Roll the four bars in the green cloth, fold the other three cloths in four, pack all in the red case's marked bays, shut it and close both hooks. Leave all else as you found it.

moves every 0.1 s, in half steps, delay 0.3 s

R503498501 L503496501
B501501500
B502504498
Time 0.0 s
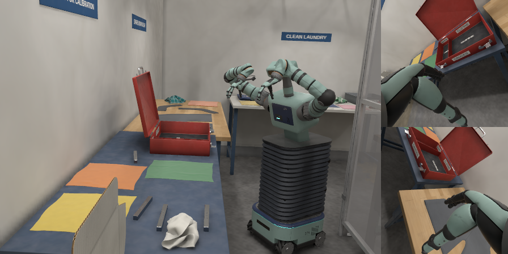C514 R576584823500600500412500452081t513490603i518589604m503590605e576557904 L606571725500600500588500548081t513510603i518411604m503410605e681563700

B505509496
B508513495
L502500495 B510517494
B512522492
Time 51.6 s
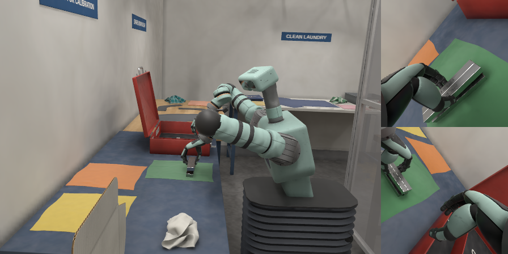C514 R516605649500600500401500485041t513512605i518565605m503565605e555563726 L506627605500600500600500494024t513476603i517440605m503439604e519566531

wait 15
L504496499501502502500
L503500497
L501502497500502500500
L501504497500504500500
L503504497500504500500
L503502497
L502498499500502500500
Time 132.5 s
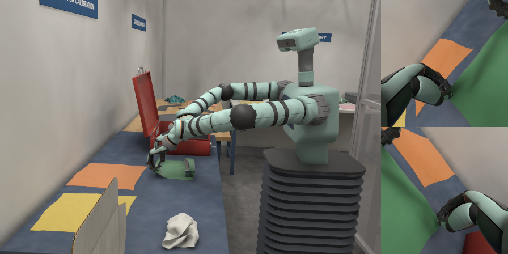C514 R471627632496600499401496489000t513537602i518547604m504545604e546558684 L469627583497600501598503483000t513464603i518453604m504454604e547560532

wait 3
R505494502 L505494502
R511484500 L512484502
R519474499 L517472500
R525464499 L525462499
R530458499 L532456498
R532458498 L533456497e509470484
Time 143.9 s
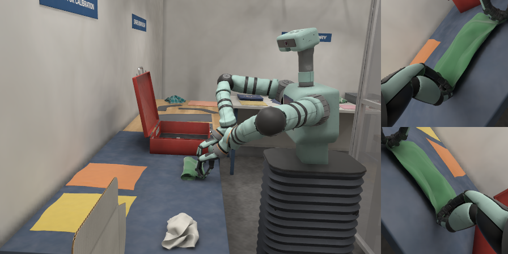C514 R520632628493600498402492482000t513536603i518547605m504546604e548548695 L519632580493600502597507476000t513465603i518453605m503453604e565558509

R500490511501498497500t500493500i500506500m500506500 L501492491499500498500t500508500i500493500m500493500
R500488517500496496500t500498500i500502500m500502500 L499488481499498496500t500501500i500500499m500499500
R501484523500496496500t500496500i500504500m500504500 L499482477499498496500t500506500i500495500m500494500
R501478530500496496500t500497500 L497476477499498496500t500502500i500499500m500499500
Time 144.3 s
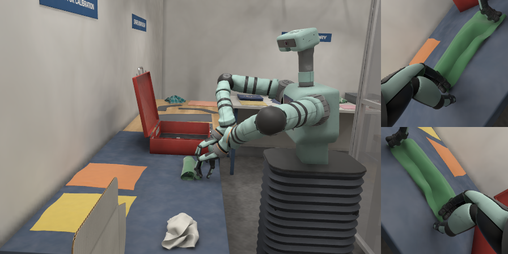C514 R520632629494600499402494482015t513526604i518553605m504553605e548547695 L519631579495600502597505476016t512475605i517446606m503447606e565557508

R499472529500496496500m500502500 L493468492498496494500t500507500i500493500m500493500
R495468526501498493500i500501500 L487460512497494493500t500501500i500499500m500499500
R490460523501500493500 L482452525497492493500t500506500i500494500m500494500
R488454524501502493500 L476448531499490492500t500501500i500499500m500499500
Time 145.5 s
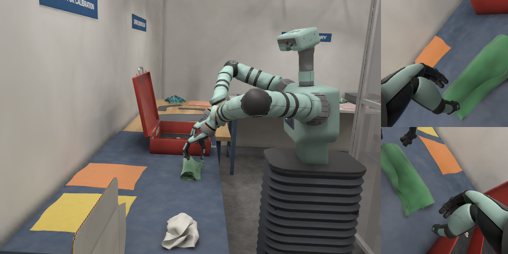C514 R515612642507600501403508478024t513521604i518558605m503558605e556531709 L508616591504600499600496494042t513488605i518433605m503433606e555546521

L495500530i500493500
L499498509501498502500
hold
L504498499
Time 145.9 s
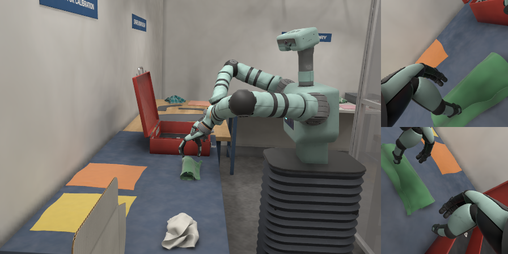C514 R515612643508600501403508479024t513521604i518558605m503558605e556530709 L504617604501600499600499502057t513495605i518426606m503426606e547549535

hold
hold
hold
hold
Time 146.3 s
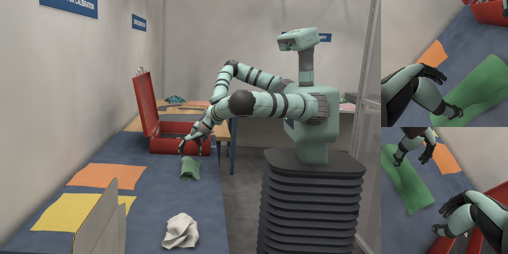C514 R515612643508600501403508479024t513521604i518558605m503558605e556530709 L504617604500600500600500502062t513498605i518424606m503423606e546549536

hold
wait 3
L499506520t500498500i500502500m500502500
L497516536500502500500t500496500
L497522540t501484500i500510500m500506499
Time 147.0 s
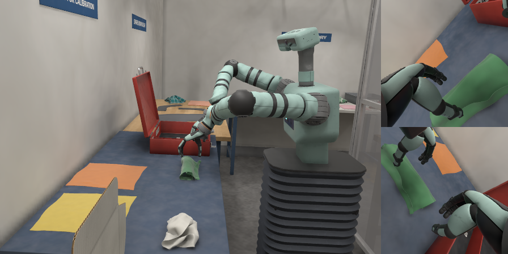C514 R515612643508600501403508478024t513521604i518558605m503558605e556530709 L504617604500600500600500502062t513498605i518424606m503423606e546549536

L497526536t500498500i500503500m500503500
L499528520t500495500i500504500m500503500
L502530506t500493499i500505500m500504500
L502528499t500494499i500504499m500503499
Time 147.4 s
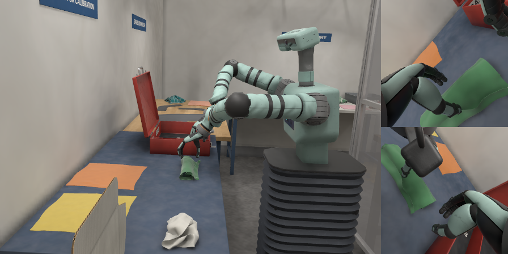C514 R515612643508600501403508479024t513521604i518558605m503558605e556530709 L503622611500600500600500501049t513490605i518430606m503427605e544552542

L503522497t500501500i500500499m500501500
L503520492t500507500i500497500m500498500e499510498
L503512486t500506500i500498500m500499500
L502508478t500504500i500498500m500499500
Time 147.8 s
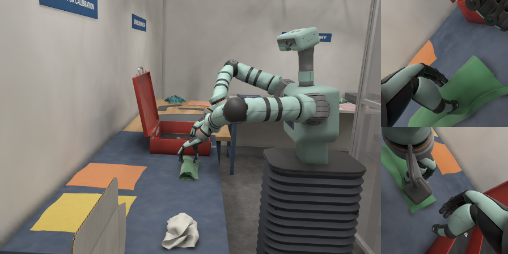C514 R515612643508600501403508478024t513521604i518558605m503558605e556530709 L503628613500600500600500502040t513485604i518433605m503431605e543557545

L501504471
L501502471
L503502475
L503500486
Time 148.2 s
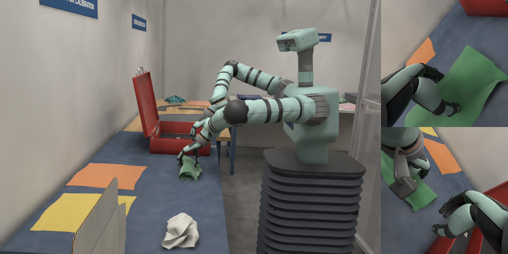C514 R515612643508600501403508478024t513521604i518558605m503558605e556531710 L503632609500600500600500501049t513491605i518429605m503429605e543559543

L500498496
Lm500501500
hold
hold
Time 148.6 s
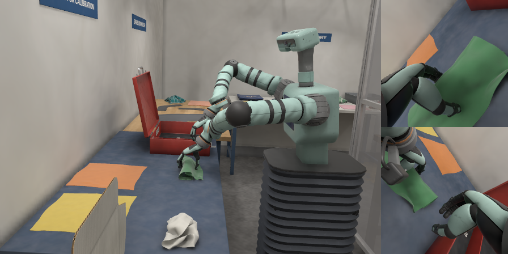C514 R515612643508600501403508479024t513521604i518558605m503558605e556531710 L503633605500600500600500501050t513492605i518429605m503429605e545559538

hold
Lt500497500i500503500m500503500
Lt500493500i500505500m500502500
Lt501480497i500513499m500507499
Lt502470493i499520497m500511498
Lt502471491i499522495m500513497
Lt502481494i499518496m500510498
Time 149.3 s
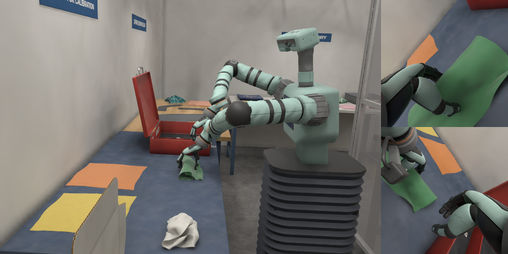C514 R515612643508600501403508478024t513521604i518558605m503558605e556531710 L503633605500600500600500501046t513490605i518431605m503430605e545559538

Lt501484496i500515497m500509499
hold
Lt501481494i500517496m501509498
Lt502473490i500522494m501512497
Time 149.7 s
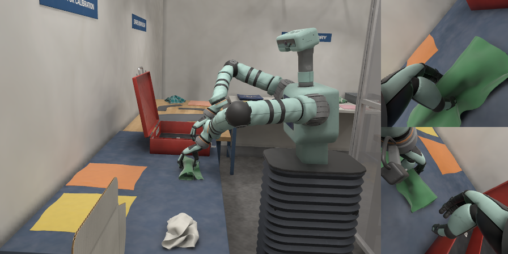C514 R515612643508600501403508478024t513521604i518558605m503558605e556531710 L503633605500600500600500501029t513478603i517437605m503437604e545559538

Lt503472489i499523494
Lt503471488i499523493
Lt503470488i499523493m500512496
Lt503469488i500524493
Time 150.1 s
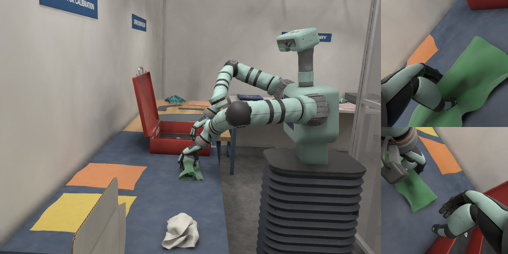C514 R515612643508600501403508479024t513521604i518558605m503558605e556531710 L503633605500600500600500501028t513479604i518438605m504439605e545559538

Li500524492m500513496
Lt503468487i499524492
Lm500513496
L502500499t503468488
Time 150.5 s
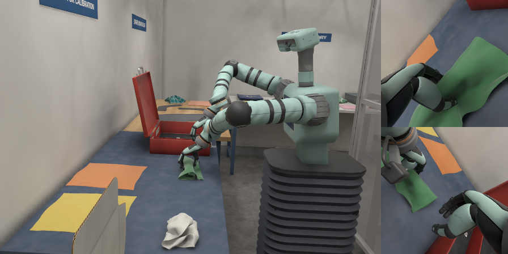C514 R515612643508600501403508478024t513521604i518558605m503558605e556531710 L503633605500600500600500501028t513480604i518439605m504440605e545559538

Lt502469488i499523493
Lt502470489
Lt502471489i500522493m501512496
Lt502472490i500521494
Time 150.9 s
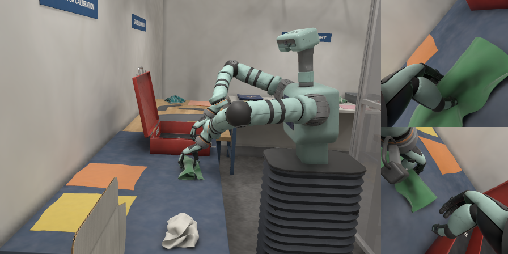C514 R515612643508600501403508478024t513521604i518558605m503558605e556531710 L503633605500600500600500501028t513480604i517439606m503440605e545559538

Lt502473491i500520494m501511497
Lt502473491
Lt502474492i499519495m500510497
Lt502475492
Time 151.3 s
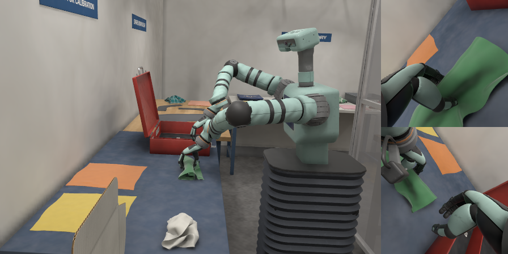C514 R515612643508600501403508478024t513521604i518558605m503558605e556531710 L503632605500600500600500501028t513481605i518440606m503441605e545559538

Lt502476493i498517495
Lt501477493
Lm500509497
L503496501
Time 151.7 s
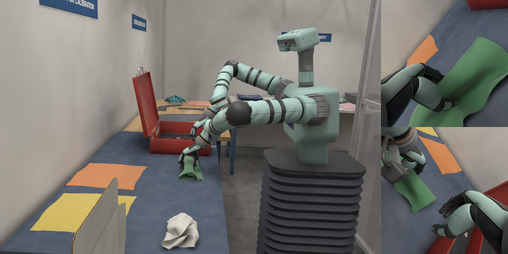C514 R515612643508600501403508478024t513521604i518558605m503558605e556531709 L503632605500600500600500501028t513481605i518440606m504441606e545559538

L503492501t502474492i500518495m500510497
L502488499t502473491i500519494m501510496
L500484500501502502500t502472491
L501480502t502473491
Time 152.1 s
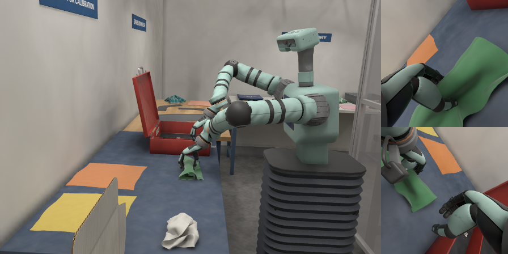C514 R515612643508600501403508478024t513521604i518558605m503558605e556531710 L503633605500600500600500501028t513481605i517440606m503441606e545559538

L501478502t502473492m500510497
L498478501t502474492i500518495m500509497
L496478500500502500500t502479493i500514496
L492476501t502484495i500508498m500504499
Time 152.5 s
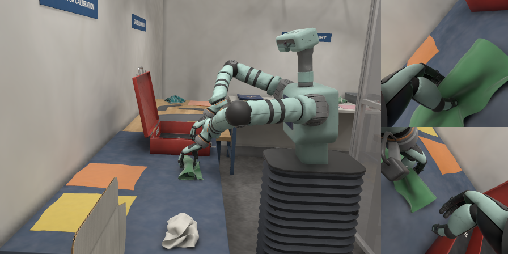C514 R515612643508600501403508478024t513521604i518558605m503558605e556531710 L502631605500600500600500500028t513481605i517441606m504441606e545558538

L487472501500502500500t501492498i499504499m500501500
L486470501t501500500i500499501m500499501
L487470501500502500500i500499501
L487472501t500501500m500501500
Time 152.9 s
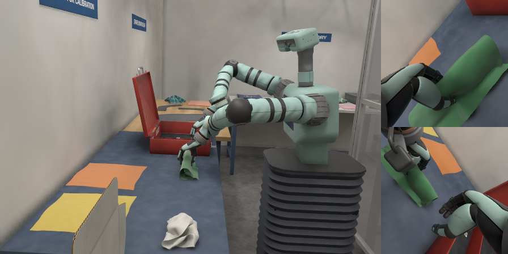C514 R515612643508600501403508479024t513521604i518558605m503558605e556531710 L501628605500600500600500500017t512476604i518446605m504446605e545556538

L485478500500502500500
L487482501
L491486499t500501500i500498500m500499500
L496490500
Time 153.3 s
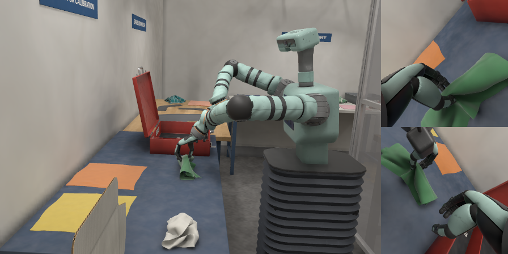C514 R515612643507600501403508478024t513521604i518558605m503558605e556531710 L497622605500600500600500498017t513476604i518446605m504445605e545553538

hold
hold
hold
hold
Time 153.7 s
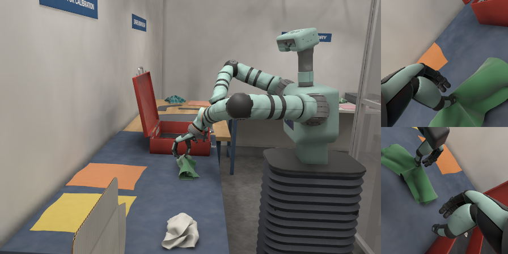C514 R515612643508600501403508478024t513521604i518558605m503558605e556531710 L494620605500600500600500497018t513476604i518445605m504445605e545552538

hold
L502498499
hold
L502498499
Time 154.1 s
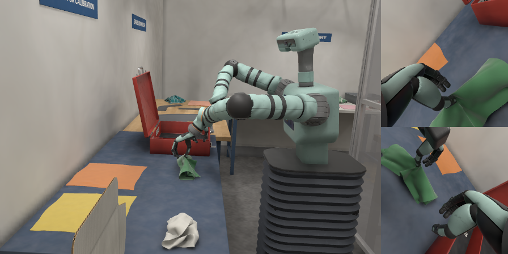C514 R515612643508600501403508478024t513521604i518558605m503558605e556531710 L495620605500600500600500497019t513476604i518445605m504445605e545552538

hold
hold
hold
hold
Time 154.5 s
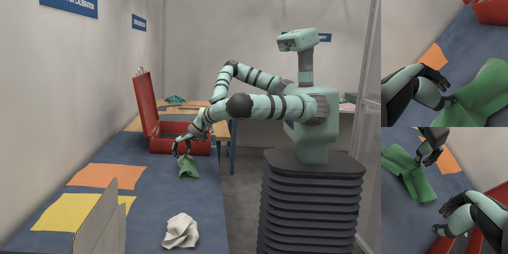C514 R515612643508600501403508478024t513521604i518558605m503558605e556531710 L494620605500600500600500497019t513476604i518445605m504445605e545552538

hold
hold
hold
hold
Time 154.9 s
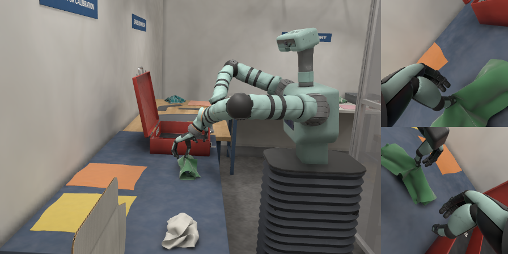C514 R515612643508600501403508478024t513521604i518558605m503558605e556531710 L494620605500600500600500497019t513476604i518445605m504445605e545552538

hold
hold
hold
hold
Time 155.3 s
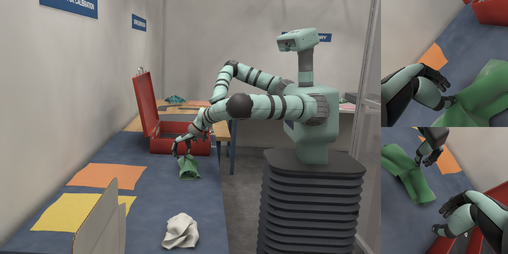C514 R515612643508600501403508478024t513521604i518558605m503558605e556531710 L494620605500600500600500497019t513476604i518445605m504445605e545552538

hold
hold
hold
hold
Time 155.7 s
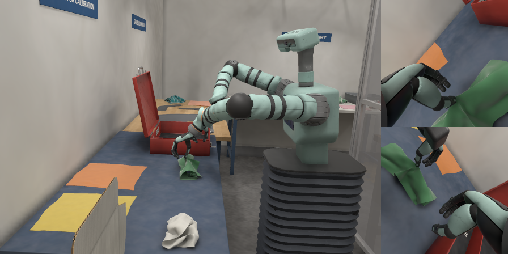C514 R515612643508600501403508478024t513521604i518558605m503558605e556531710 L494620605500600500600500497019t513476604i518445605m504445605e545552538

hold
hold
hold
hold
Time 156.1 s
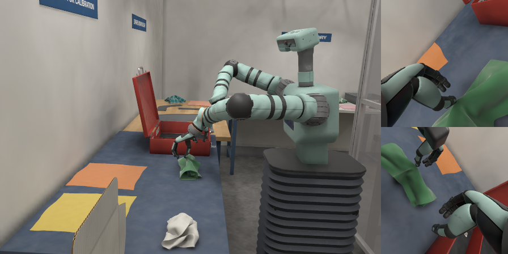C514 R515612643508600501403508478024t513521604i518558605m503558605e556531710 L494620605500600500600500497019t513476604i518445605m504445605e545552538

hold
hold
hold
hold
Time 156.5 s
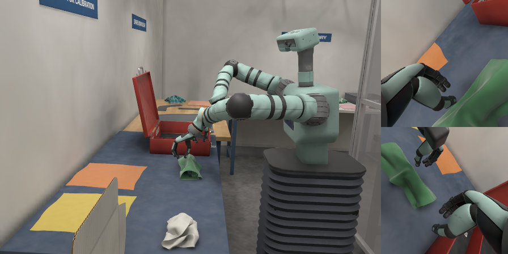C514 R515612643508600501403508478024t513521604i518558605m503558605e556531710 L494620605500600500600500497019t513476604i518445605m504445605e545552538

hold
hold
hold
hold
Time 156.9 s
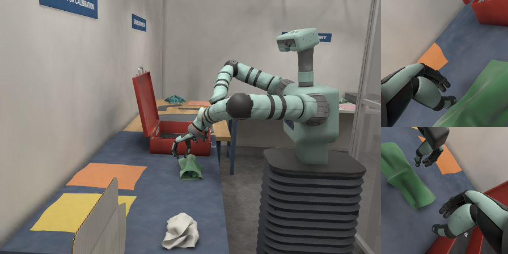C514 R515612643508600501403508479024t513521604i518558605m503558605e556531710 L494620605500600500600500497019t513476604i518445605m504445605e545552538

hold
hold
hold
hold
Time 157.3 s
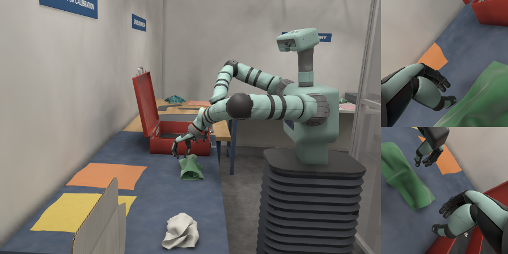C514 R515612643508600501403508478024t513521604i518558605m503558605e556531710 L494620605500600500600500497019t513476604i518445605m504445605e545552538

hold
hold
hold
hold
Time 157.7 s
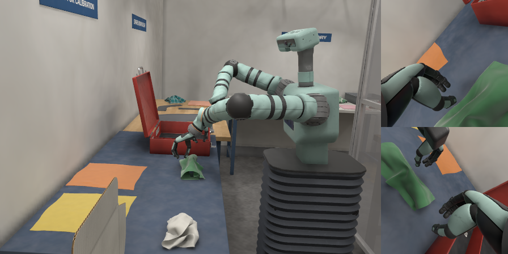C514 R515612643508600501403508479024t513521604i518558605m503558605e556531710 L494620605500600500600500497019t513476604i518445605m504445605e545552538

hold
hold
hold
hold
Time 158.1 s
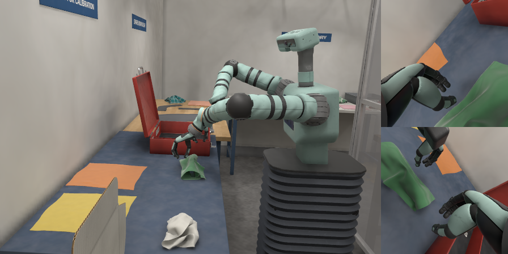C514 R515612643508600501403508478024t513521604i518558605m503558605e556531710 L494620605500600500600500497019t513476604i518445605m504445605e545552538

hold
hold
hold
hold
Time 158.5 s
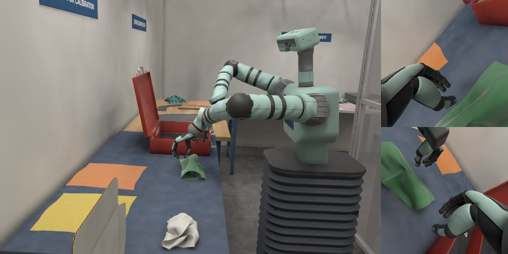C514 R515612643508600501403508478024t513521604i518558605m503558605e556531710 L494620605500600500600500497019t513476604i518445605m504445605e545552538

hold
hold
hold
hold
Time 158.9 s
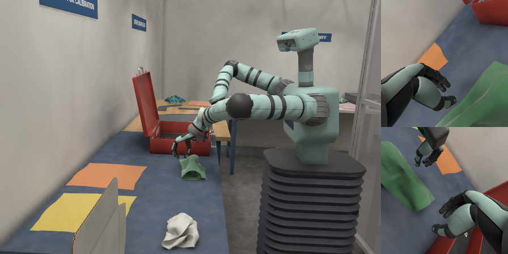C514 R515612643508600501403508479024t513521604i518558605m503558605e556531710 L494620605500600500600500497019t513476604i518445605m504445605e545552538

hold
hold
hold
hold
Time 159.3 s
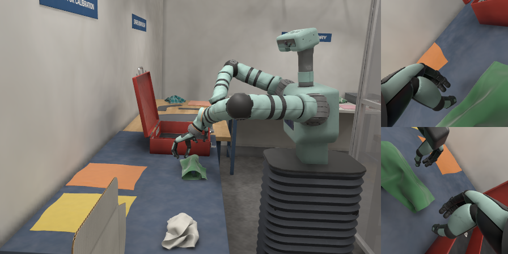C514 R515612643508600501403508479024t513521604i518558605m503558605e556531710 L494620605500600500600500497019t513476604i518445605m504445605e545552538

L506496500t500502500i500498500m500498500
L513496499t500503500i500497500m500497500
L514498499t500506500i500494500m500494500
L515498500498498501500t500503500i500498500m500498500e500492504
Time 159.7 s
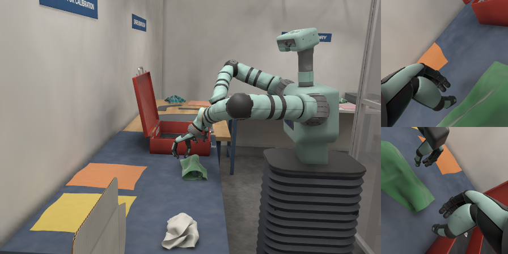C514 R515612643508600501403508478024t513521604i518558605m503558605e556531710 L494620605500600500600500497019t513476604i518445605m504445605e545552538

L517498500t500507500i500494500m500494500
L520496501500498500500t500503500i500498500m500498500
L520498501t500507500i500493500m500493500
L519498499500498500500t500502500i500498500m500498500
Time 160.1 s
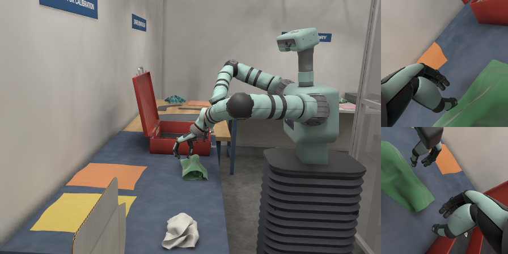C514 R515612643508600501403508479024t513521604i518558605m503558605e556531709 L497620605500600500600500498028t513481604i518440605m504440605e545551537

L517498500t500507500i500493500m500493500
L517498500500498500500t500502500i500498500m500498500
L516502498t500507500i500493500m500493500
L515506500t500502500i500499500m500499500
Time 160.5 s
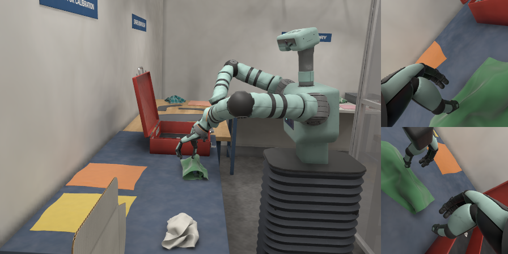C514 R515612643508600501403508478024t513521604i518558605m503558605e556531709 L501620604500600500600500499039t513486604i518435605m504435605e546550537

L513510499t500507500i500494500m500494500
L511516500t500510500i500490500m500490500
L506520500t500511500i500489500m500489500
L504524500
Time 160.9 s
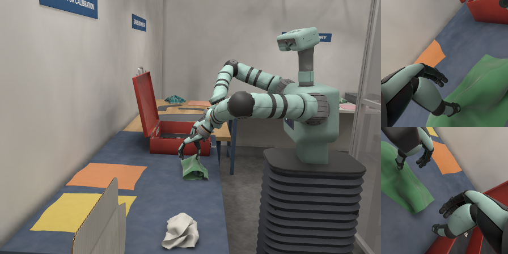C514 R515612643508600501403508478024t513521604i518558605m503558605e556531709 L504621604499600500600501500049t512492604i518430606m504430605e546551536

L503528501
L503530501
L502526499
L504520499
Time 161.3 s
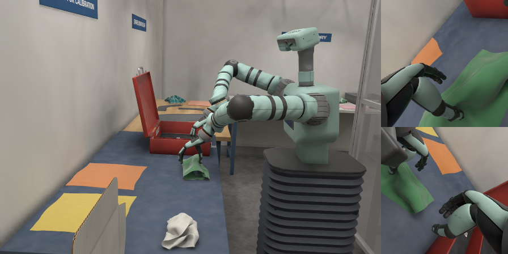C514 R515612643508600501403508479024t513521604i518558605m503558605e556531709 L505626604500600500600500500070t512502604i518419606m504419606e545554537

L504516499
L500506500t501496501
hold
Lt501495502
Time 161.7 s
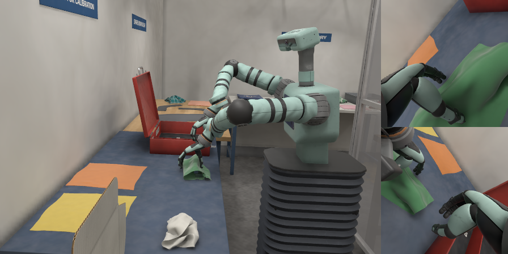C514 R515612643507600501403508478024t513521604i518558605m503558605e556531709 L505632604500600500600500500075t512506604i518419606m504419605e545558537

Lt501495502
Lt500494501
hold
L500498500
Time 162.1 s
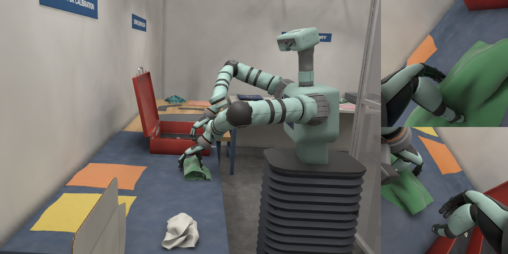C514 R515612643508600501403508478024t513521604i518558605m503558605e556531709 L505633604500600500600500500074t513505604i518419606m504419605e545559537

Lt500496500
hold
hold
Lt500496500i500503500m500503500
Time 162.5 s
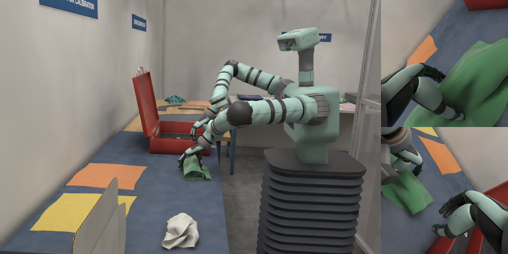C514 R515612643508600501403508479024t513521604i518558605m503558605e556531709 L505633604500600500600500500072t513503605i518419606m504419605e545559538

Lt500493501m500502500
Lt499499500i500499500m500500499
Lt499495501i500501500m500501500
Lt500487501i499507501m500504500
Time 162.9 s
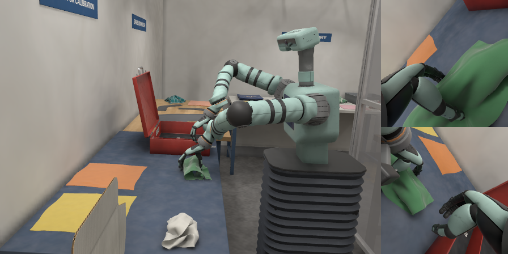C514 R515612643508600501403508478024t513521604i518558605m503558605e556531709 L505633604500600500600500500069t513502604i518420606m504420605e545559538

Lt501476499i499515500m500508500
Lt501469497i499517500m500509500
Lt501476496i500513499m500508499
Lt501487497m500506499
